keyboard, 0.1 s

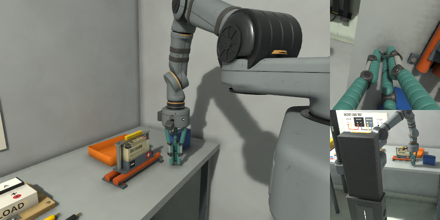R 41 343 688, 1 100 -1, -89 0 -45, 15. Base. Camera 1167, 0 21 98, 100 -1 0

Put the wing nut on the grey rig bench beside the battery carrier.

> f3 x15
